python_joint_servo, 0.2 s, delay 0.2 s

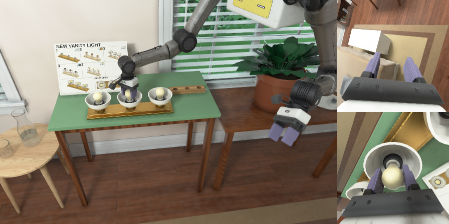R joints 27 2 3 56 0 -83 147, 557 -271 116, 0 0 -100, 48 -88 0, 46. L joints -31 13 28 132 18 -59 145, 307 452 302, 70 26 -67, -20 -83 -53, 57. Torso joints 621. Base. Camera 923 765 874, -39 -67 -63, -87 49 2
right.servo_j([0.475, 0.035, 0.058, 0.971, 0.004, -1.449, 2.571])
right.gripper.move(0.046)
left.servo_j([-0.549, 0.221, 0.484, 2.300, 0.307, -1.023, 2.525])
left.gripper.move(0.057)
torso.move(0.621)
base.move(0.000, 0.000, 0.000)

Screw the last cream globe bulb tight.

right.servo_j([0.479, -0.014, 0.160, 0.972, -0.093, -1.443, 2.915])
right.gripper.move(0.056)
